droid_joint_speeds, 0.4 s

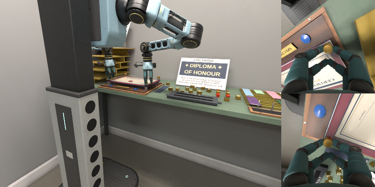R joints 61 49 -89 123 -120 87 -126, 357 -159 870, 2 -8 -100, 93 36 -1, 16, tips 19 -16 131, 19 16 131, -19 6 127, -19 -5 127. L joints 53 56 -81 125 -122 80 128, 367 170 870, 7 -4 -100, 51 86 0, 16, tips 18 16 130, 19 -16 131, -19 -5 127, -19 5 126. Torso joints 750. Base. Camera -515 -559 1074, 85 45 -29, 47 -88 2

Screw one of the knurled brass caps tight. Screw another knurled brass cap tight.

[-0.27, -0.01, 0.29, 0.01, 0.06, 0.13, 2.08, 0.99, 0.000, -0.009, 0.006, 0.000, 0.011, 0.011, 0.000, 0.017, 0.012, 0.000, -0.017, 0.012, 0.17, 0.02, -0.18, -0.01, 0.24, -0.09, -2.12, 0.99, 0.000, 0.002, 0.002, 0.000, -0.007, 0.008, 0.000, -0.009, 0.009, 0.000, 0.008, 0.010, 0.000, 0.000, 0.000, 0.000]
